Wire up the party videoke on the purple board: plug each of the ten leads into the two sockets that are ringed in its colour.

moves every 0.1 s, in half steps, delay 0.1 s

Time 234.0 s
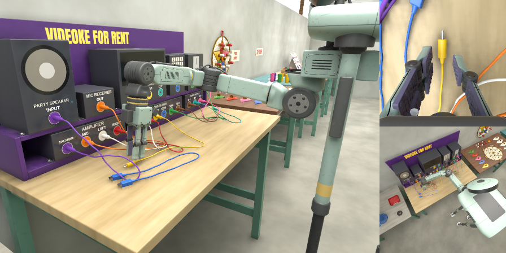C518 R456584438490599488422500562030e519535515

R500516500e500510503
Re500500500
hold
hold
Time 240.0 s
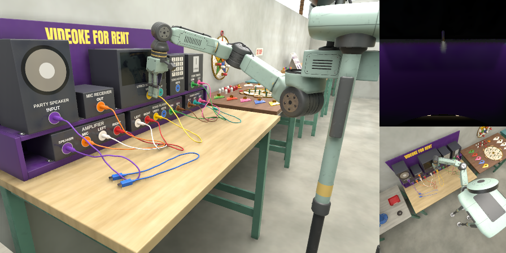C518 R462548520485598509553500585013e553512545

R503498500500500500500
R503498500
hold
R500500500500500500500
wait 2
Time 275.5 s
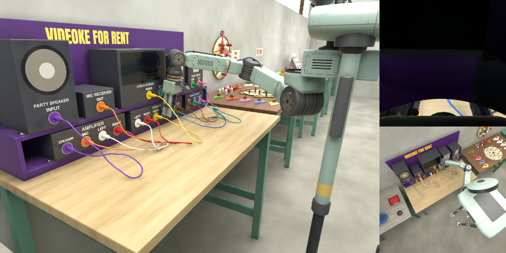C518 R476574541486599508551500586037e571528559

R504496499
R523472494
R546444491
R570416500500502500500
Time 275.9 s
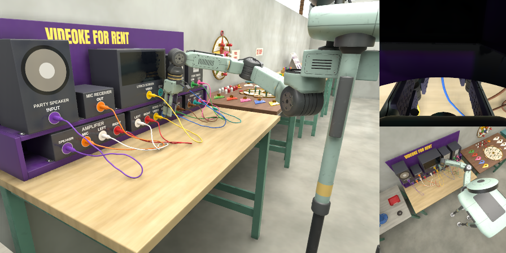C518 R480570540486599508551500586038e575525560

R582402516499506498500e572454503
R593400535499510498500e582452500
R603406550499512498500e592462500
R606428564499512498500e595480500
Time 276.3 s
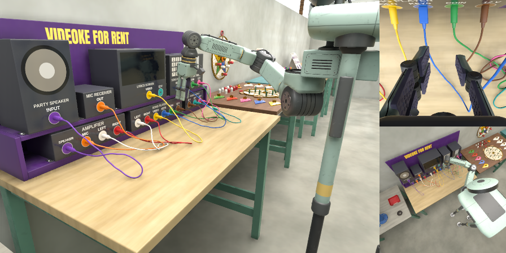C518 R495552543486599509555500584038e587518560

R606452571499512498500e597494499
R607476578500514497500e597504496
R607494583500516497500e607490483
R606510589499516498500e606494478
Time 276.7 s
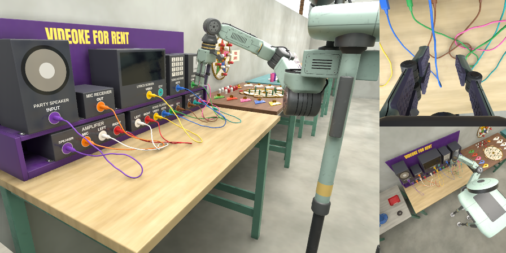C518 R520541560487599510563500577038e614516559

R606520592499516498500e596514481
R599532593502516499500e581532486
R591544596502516499500e575512475
R577552597502516499500e555506479
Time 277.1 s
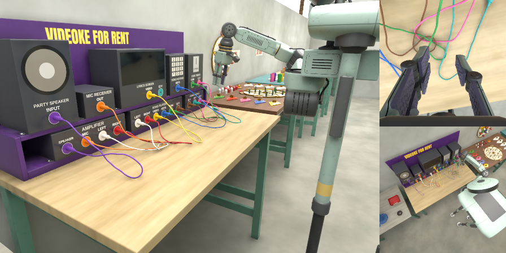C518 R540545577489599511571500571038e629519556

R561560600500516497500e532520492
R532572606500514500500e503536510
R498578602500512500500
R460572594502508499500
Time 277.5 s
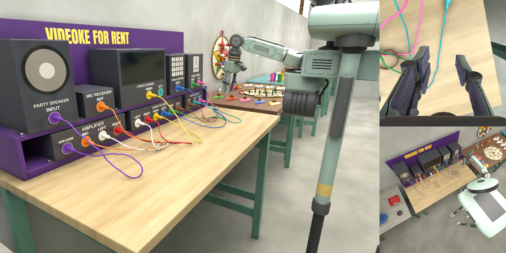C518 R552558598490599511578501562038e637523554

R433560583
R428540561503502500500e422512527
R439522542
R462506523
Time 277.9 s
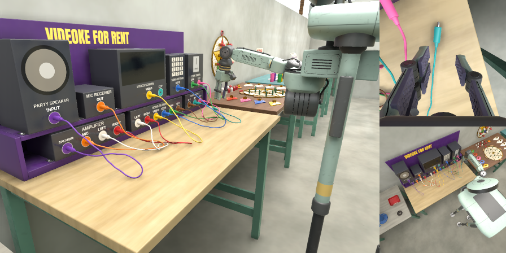C518 R541571617491599511581500559038e619529562

R482502507
hold
hold
hold
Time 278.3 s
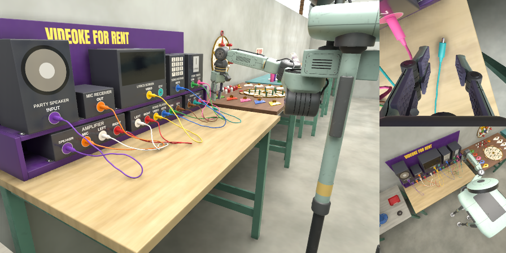C518 R538572619491599512581500559038e617530562

hold
R502522493500508500490
R504546486500514500500
R506560485500514500500
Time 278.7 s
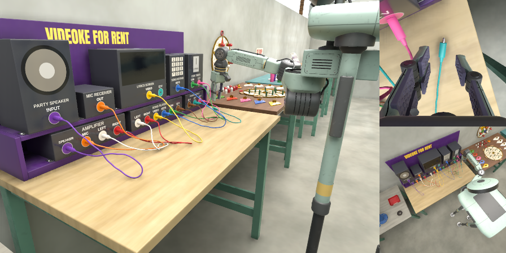C518 R538575618491599513583500556038e619532562

R506558488500512500500e516524500
R502546493e510516500
R500532497
R500516500
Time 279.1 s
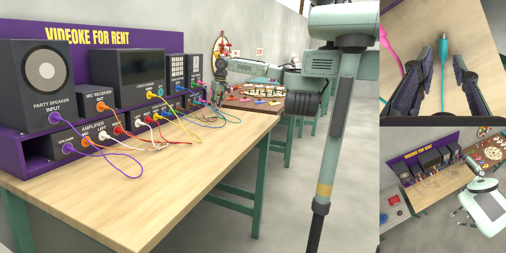C518 R539585616492599513587500550028e621536562

hold
hold
R500504500500500500472
hold
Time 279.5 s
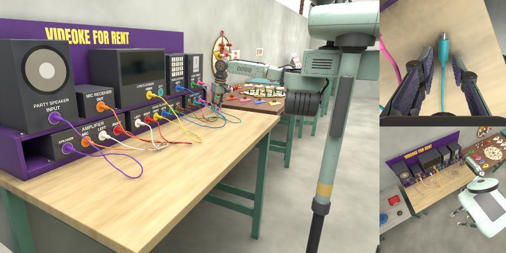C518 R539586615492599513587500550028e621537562

hold
hold
hold
hold
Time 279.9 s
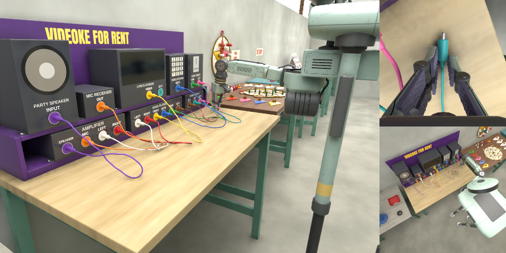C518 R538587615492599513587501550013e621537562

hold
hold
R502496499
R505470491
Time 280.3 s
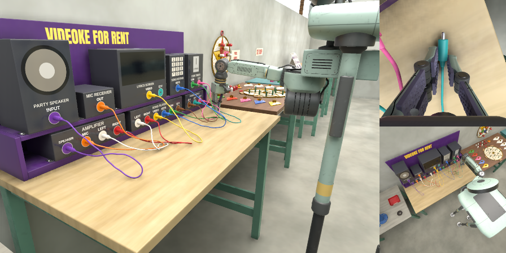C518 R539587615492599513587500550013e621537562

R509438480
R515418465e518456488
R515414452500498500500e523450484
R513414443499494498500e520454484
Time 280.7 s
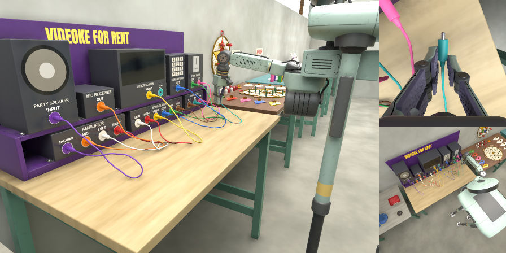C518 R541571608492599514586500550013e625529560

R511416437499492498500e522460482
R504420429499490498500e515458483
R496426426497488500500e509462485
R487432423497486500500e503466487
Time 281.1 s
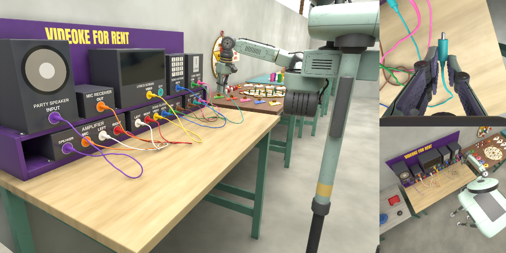C518 R542554594491599513583500556013e629520556

R478436420499486498500e492466491
R467442416500486500500e482466494
R459450415498484501500e472468497
R450462419497484500500e462472500
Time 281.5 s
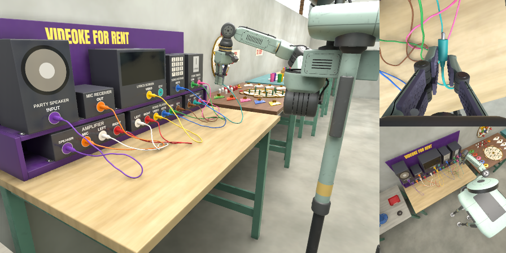C518 R536542576490599512576500565013e626513555

R440470420497484500500e448476503
R431478422500484500500e440478505
R425486424500482500500e434480505
R422494429500484500500e429482504
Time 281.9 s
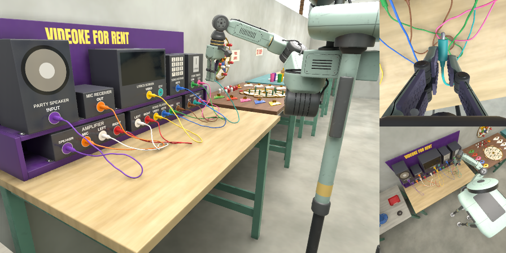C518 R524537561489599511569499572013e617509555

R419502432498484501500e427486502
R417508436498486501500e423490501
R414512439498486501500e419494499
R412518443500486500500e413502498
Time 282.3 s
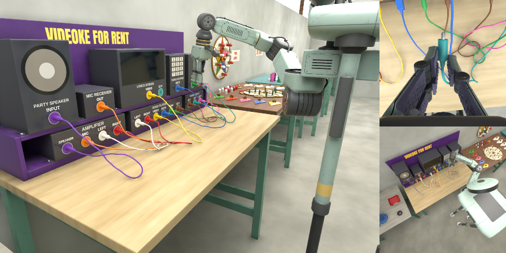C518 R504538546488599509559500581013e596505555

R415522446501486502500e407526503
R416530450500490503500e409534502
R419534458500492503500e420524493
R430534472e437514489
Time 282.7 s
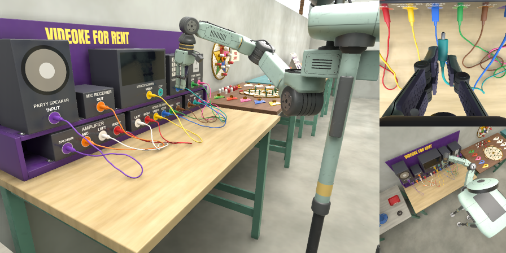C518 R486544535488599508552500585013e577509555

R449532488
R473520499
hold
hold
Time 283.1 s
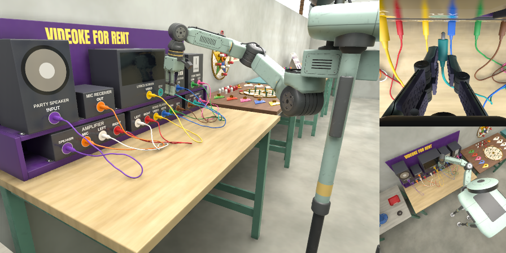C518 R479548533487599508552500585013e571511554

hold
R491500508499498498500
R482500512499496498500
R482500512499498498500
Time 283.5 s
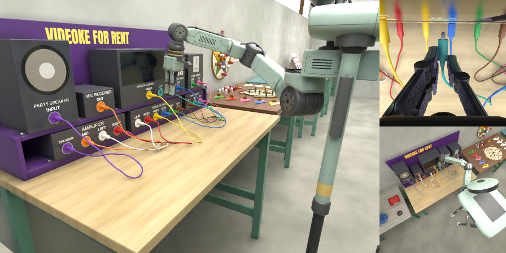C518 R477548534487599507551500586013e569512553

R486500509
R489498506
R492500506
R494500505
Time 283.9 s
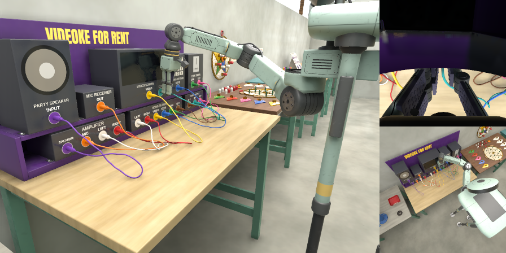C518 R475548536488599507550500586013e567512553

R494500505
hold
hold
hold
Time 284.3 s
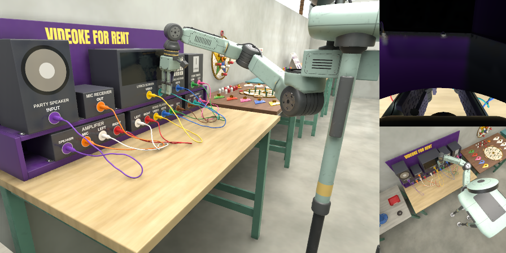C518 R475548536488599507550500586013e566513552

R488500507504500505500
R482500512505500509500
R479500515506500511500
R479500515
R482500512
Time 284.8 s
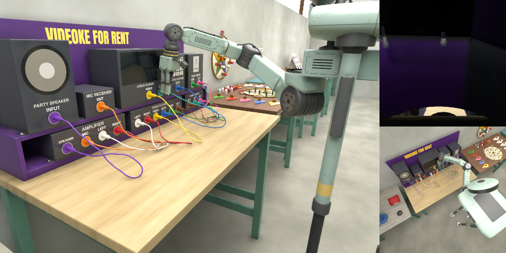C518 R473548537486599508550500587013e566513552

R483500511503502507500
hold
hold
R494498505501500504500e507492499
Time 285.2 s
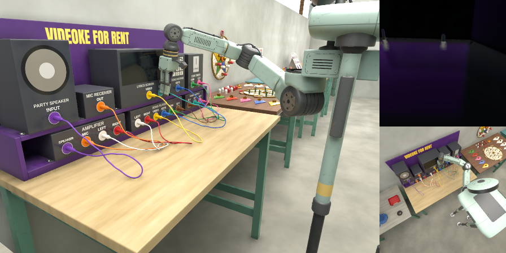C518 R473548537486599509550500587013e566513552

R501498502501500502500
R503498500
R503498500500502500500
hold
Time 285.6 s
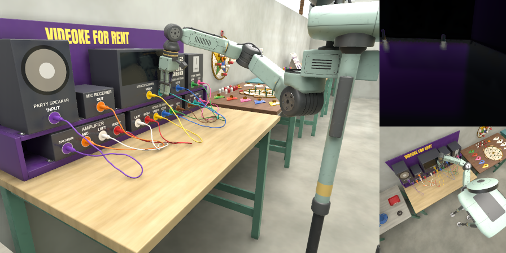C518 R473548537485599509550500587013e567512552

hold
R503498500500500500525
hold
hold
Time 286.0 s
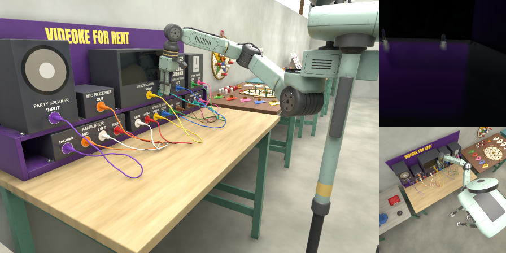C518 R473548537485599508550500587013e567512552

hold
hold
hold
R508482494
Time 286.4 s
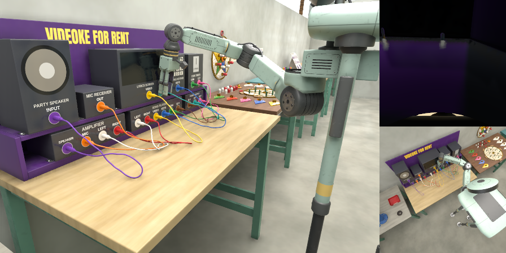C518 R473548537485599508550500586038e567512552

R520452484
R542428466501500502500
R564420448503500503500e546454493
R581424434502498506500e560452495
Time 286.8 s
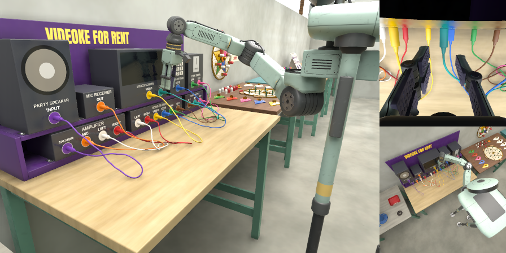C518 R480537532484598509550500586038e572505551

R590430427503498507500e565458494
R595438423503498507500e562466494
R596448419505498506500e559470493
R595472420504498505500e554480497
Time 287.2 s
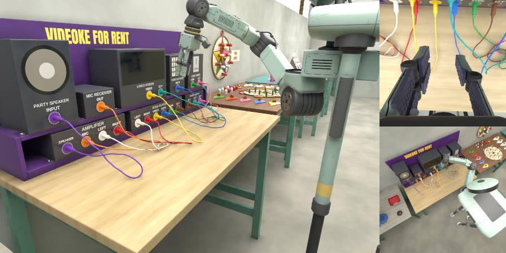C518 R496524519479597512549500587038e583499550

R589508422502498506500e550492501
R570538440
R543556465500500500500
R520550484
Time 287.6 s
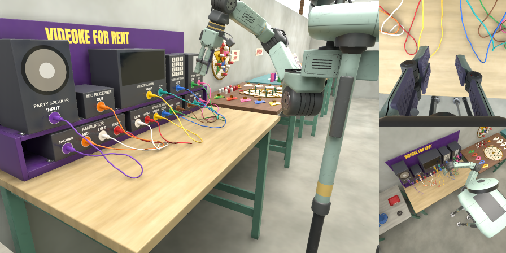C518 R514524503474595515548500588038e594497551

R507524497
hold
hold
hold
